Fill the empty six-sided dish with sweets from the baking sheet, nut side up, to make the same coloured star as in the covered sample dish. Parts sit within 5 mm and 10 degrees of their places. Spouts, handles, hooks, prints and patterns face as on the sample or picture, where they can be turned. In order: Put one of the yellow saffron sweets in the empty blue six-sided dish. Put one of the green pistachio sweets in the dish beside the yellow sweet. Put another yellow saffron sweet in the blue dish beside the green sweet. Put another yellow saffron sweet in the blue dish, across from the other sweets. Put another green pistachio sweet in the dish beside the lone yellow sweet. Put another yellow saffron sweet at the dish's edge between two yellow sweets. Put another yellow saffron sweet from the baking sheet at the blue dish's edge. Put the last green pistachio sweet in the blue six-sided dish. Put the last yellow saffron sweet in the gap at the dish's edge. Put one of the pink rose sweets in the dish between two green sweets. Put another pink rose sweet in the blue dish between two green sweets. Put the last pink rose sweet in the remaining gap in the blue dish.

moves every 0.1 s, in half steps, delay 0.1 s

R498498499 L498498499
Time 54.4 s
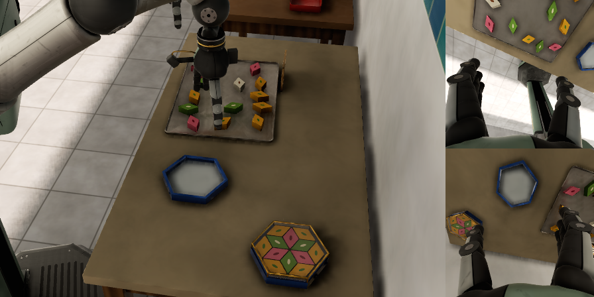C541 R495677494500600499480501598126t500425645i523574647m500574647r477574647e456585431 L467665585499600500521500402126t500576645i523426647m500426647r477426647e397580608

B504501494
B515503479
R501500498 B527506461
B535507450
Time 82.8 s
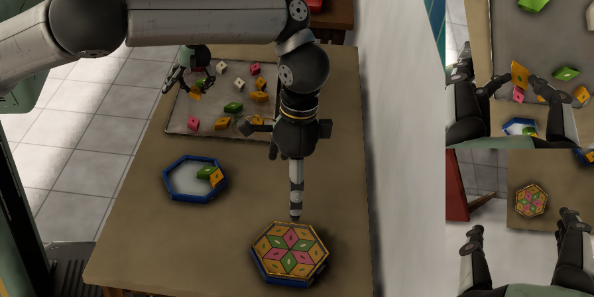C541 R532663416499600499497501600126t500425645i523574647m500574647r477574647e458578403 L482718563498600500600502498027t500524645i523415642m500478647r477412641e449614617

L516498395500482500500
L516498395498482501500
L514498397498480501500
L514498395500480500500
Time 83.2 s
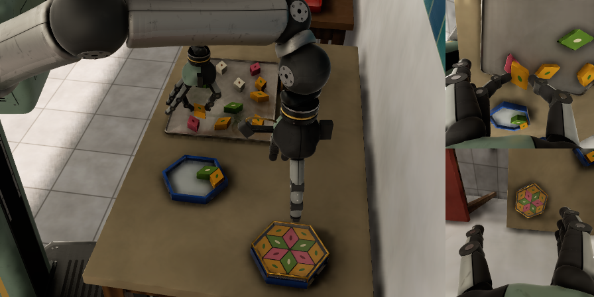C541 R532664416499600499497501600126t500425645i523574647m500574647r477574647e458578403 L486718540497600500599503512027t500524645i523415642m500479647r477412641e463615600

L514498395500482500500e547506403
L516498395499482498500e540492401
L516498396499482498500e533486396
L514498405499482498500e525496405
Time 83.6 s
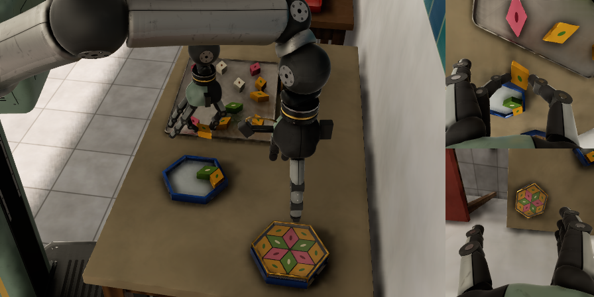C541 R532664416499600499497501600126t500425645i523574647m500574647r477574647e458578402 L489718518497600500597503526027t500524645i523415642m500479647r477412641e472614578

L511500423498486499500e515506424
L507504447498490501500
L504508470500494500500
L502508483499496498500
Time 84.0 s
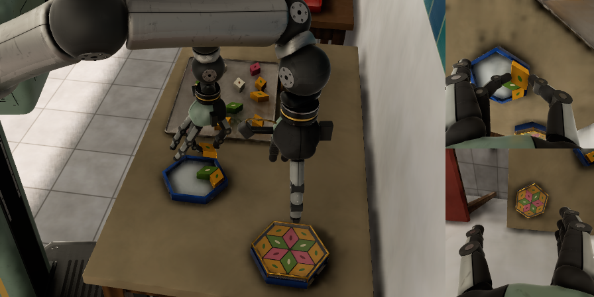C541 R532664416499600500497500600126t500425645i523574647m500574647r477574647e458578402 L492719502497600500593503535027t500524645i523415642m500479647r477412641e474616566

L499508496
L498506501
L499504502
hold
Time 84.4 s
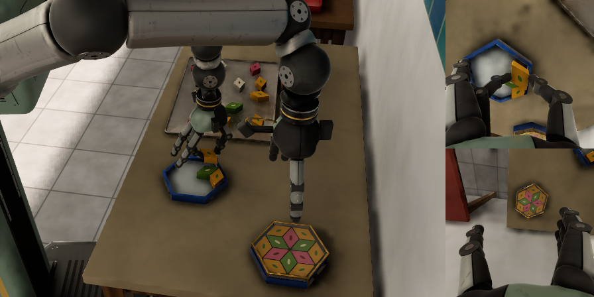C541 R532664416499600499497501600126t500425645i523574647m500574647r477574647e458578403 L492720501498600500593502536027t500524645i523415642m500479647r477412641e474617565

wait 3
L497498503
hold
hold
L499496502
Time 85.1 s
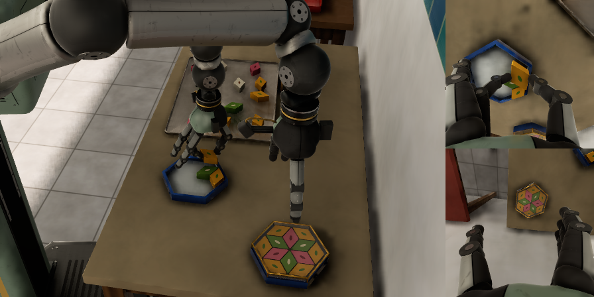C541 R532664416499600499497501600126t500425645i523574647m500574647r477574647e458578402 L492721501498600500593502536027t500524645i523415642m500479647r477412641e474617565

hold
hold
L497504503
L496508501
